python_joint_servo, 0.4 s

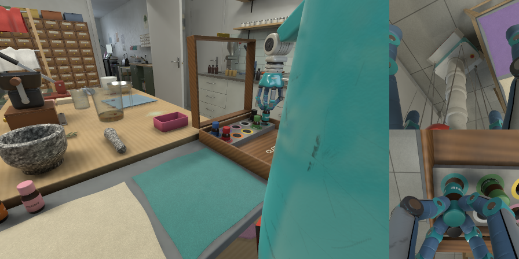R joints 11 109 -61 69 133 -55 -69, 207 -773 961, 0 0 -100, 91 42 0, 17, tips 0 -15 123, 15 0 123, 0 15 124, -15 0 123. L joints 91 93 -69 130 -66 93 57, 323 327 1169, 0 1 -100, 100 -1 0, 126, tips 0 73 123, 73 0 123, 0 -73 123, -73 0 123. Torso joints 524. Base. Head -60 24. Camera 123 -80 1152, 46 -79 -41, -86 -51 0
right.servo_j([0.194, 1.903, -1.072, 1.209, 2.326, -0.966, -1.206])
right.gripper.move(0.017)
right.move_thumb(0.000, -0.015, 0.123)
right.move_index(0.015, 0.000, 0.123)
right.move_middle(0.000, 0.015, 0.124)
right.move_ring(-0.015, 0.000, 0.123)
left.servo_j([1.596, 1.617, -1.205, 2.261, -1.157, 1.615, 0.997])
left.gripper.move(0.126)
left.move_thumb(0.000, 0.073, 0.123)
left.move_index(0.073, 0.000, 0.123)
left.move_middle(0.000, -0.073, 0.123)
left.move_ring(-0.073, 0.000, 0.123)
torso.move(0.524)
base.move(0.000, 0.000, 0.000)
head.move(-1.041, 0.420)

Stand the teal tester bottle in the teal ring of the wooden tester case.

right.servo_j([0.191, 1.893, -1.073, 1.211, 2.319, -0.954, -1.199])
right.gripper.move(0.002)
right.move_thumb(0.000, -0.001, 0.116)
right.move_index(-0.004, 0.000, 0.112)
right.move_middle(0.000, -0.006, 0.113)
right.move_ring(0.004, 0.000, 0.112)
